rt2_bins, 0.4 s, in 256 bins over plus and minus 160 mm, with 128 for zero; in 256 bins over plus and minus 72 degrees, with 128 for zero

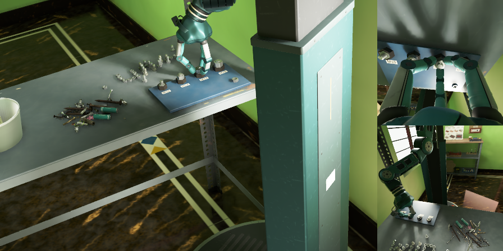R 334 -233 736, -2 1 -100, -76 -65 1, 19, tips 0 -18 152, 16 9 152, -15 9 152. Base. Camera -648 1034 1566, 54 -65 -54, -81 -57 -12

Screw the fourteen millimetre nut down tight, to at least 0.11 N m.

0 128 128 128 128 129 81 222 128 120 131 138 134 133 118 133 132 128 128 128
